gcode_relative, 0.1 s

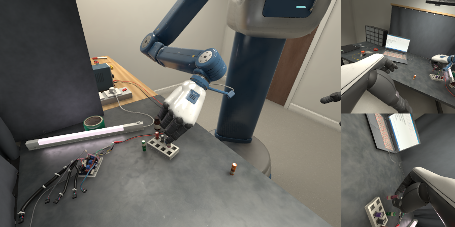R 606 -385 115, 3 -49 -87, 99 -8 8, 1, tips 21 50 176, 23 80 178, 9 64 89, -14 61 80, -31 60 72. L 509 118 226, -8 -73 -68, -99 16 -5, 136, tips 21 15 175, 30 -148 177, 6 -149 178, -18 -150 173, -40 -147 146. Camera 1051 -296 515, -82 -16 -56, -20 98 1

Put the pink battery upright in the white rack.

T1 G91 G1 X-2.3 Y-0.3 Z-11.7 A0.0 B0.1 C-1.1 S0.4
T2 G91 G1 X0.0 Y-0.1 Z0.0
